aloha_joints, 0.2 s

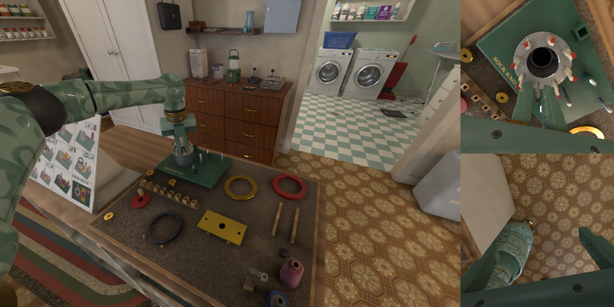R joints 145 76 -108 119 158 -132 93, 402 -363 232, -1 0 -100, 0 -100 0, 110. L joints 119 52 -113 74 133 -99 93, 592 400 105, 0 0 -100, 69 -73 0, 14. Torso joints 222. Base. Camera 198 36 469, 73 33 -60, 41 -91 0
[2.077, 0.900, -1.978, 1.295, 2.315, -1.727, 1.630, 0.12, 2.529, 1.324, -1.892, 2.085, 2.761, -2.301, 1.622, 1.00, 0.222, 0.000, 0.000, 0.000]

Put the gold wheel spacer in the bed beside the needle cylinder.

[2.080, 0.901, -1.978, 1.296, 2.318, -1.730, 1.633, 0.12, 2.529, 1.324, -1.892, 2.085, 2.761, -2.301, 1.622, 1.00, 0.222, 0.000, 0.000, 0.000]
